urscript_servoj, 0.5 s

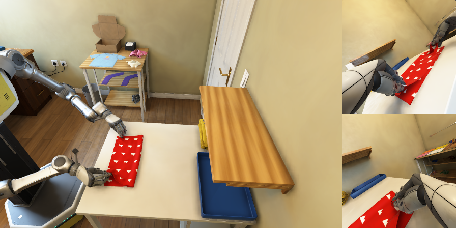R joints 5 13 -33 93 -52 -49 141, 645 -158 827, 79 40 -47, 49 -86 10, 0, tips 18 48 133, 26 55 136, 6 50 135, -11 47 129. L joints 12 33 -38 101 14 -18 20, 640 140 809, 47 -33 -82, -67 47 -57, 0, tips 19 -53 133, 28 -61 137, 7 -53 137, -11 -52 131. Torso joints 756. Base. Camera 960 -654 1697, 0 76 -65, 100 4 4
servoj([0.0836, 0.2278, -0.5741, 1.6258, -0.9122, -0.8567, 2.4653]) # right
rq_move(255) # right
set_thumb([0.018, 0.048, 0.133]) # right
set_index([0.026, 0.055, 0.136]) # right
set_middle([0.006, 0.050, 0.135]) # right
set_ring([-0.011, 0.047, 0.129]) # right
servoj([0.2073, 0.5720, -0.6562, 1.7610, 0.2381, -0.3161, 0.3508]) # left
rq_move(255) # left
set_thumb([0.019, -0.053, 0.133]) # left
set_index([0.028, -0.061, 0.137]) # left
set_middle([0.007, -0.053, 0.137]) # left
set_ring([-0.011, -0.052, 0.131]) # left
set_torso([0.756])
set_base([0.000, 0.000, 0.0000])

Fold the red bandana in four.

servoj([0.0659, 0.2426, -0.5648, 1.6394, -0.9090, -0.8436, 2.4675]) # right
set_thumb([0.023, 0.083, 0.113]) # right
set_index([0.018, 0.029, 0.123]) # right
set_middle([0.005, 0.038, 0.128]) # right
servoj([0.1910, 0.5683, -0.6533, 1.7736, 0.2269, -0.3184, 0.3493]) # left
set_thumb([0.023, -0.088, 0.112]) # left
set_index([0.019, -0.032, 0.124]) # left
set_middle([0.005, -0.039, 0.128]) # left
